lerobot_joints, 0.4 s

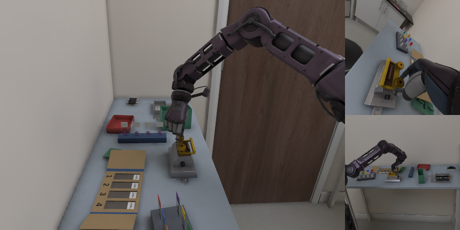R joints -43 131 -14 79 14 58 57, 430 -404 91, 0 0 -100, 34 94 0, 16, tips 14 19 104, 13 59 106, 6 36 55, -8 33 51, -18 33 46. Torso joints 636. Base. Camera 509 280 476, -7 -91 -41, -100 7 3
{"j1.pos": -42.8, "j2.pos": 131.3, "j3.pos": -14.3, "j4.pos": 79.4, "j5.pos": 13.9, "j6.pos": 58.4, "j7.pos": 57.3, "grip.pos": 19, "thumb_x.pos": 14.0, "thumb_y.pos": 19.1, "thumb_z.pos": 104.2, "index_x.pos": 12.7, "index_y.pos": 58.5, "index_z.pos": 105.5, "middle_x.pos": 5.7, "middle_y.pos": 36.2, "middle_z.pos": 55.3, "ring_x.pos": -8.2, "ring_y.pos": 33.2, "ring_z.pos": 50.8, "little_x.pos": -17.9, "little_y.pos": 33.0, "little_z.pos": 45.7, "t1.pos": 636.1, "forward.pos": 0.0, "left.pos": 0.0, "turn_left.pos": 0.0}

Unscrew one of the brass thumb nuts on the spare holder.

{"j1.pos": -22.8, "j2.pos": 129.8, "j3.pos": -25.0, "j4.pos": 108.6, "j5.pos": 37.1, "j6.pos": 7.4, "j7.pos": 79.3, "grip.pos": 26, "thumb_x.pos": 13.0, "thumb_y.pos": 16.1, "thumb_z.pos": 104.2, "index_x.pos": 12.8, "index_y.pos": 63.1, "index_z.pos": 105.5, "middle_x.pos": 5.7, "middle_y.pos": 36.0, "middle_z.pos": 62.3, "ring_x.pos": -8.2, "ring_y.pos": 34.3, "ring_z.pos": 55.2, "little_x.pos": -17.9, "little_y.pos": 33.0, "little_z.pos": 48.7, "t1.pos": 636.0, "forward.pos": -0.1, "left.pos": -0.2, "turn_left.pos": 0.0}
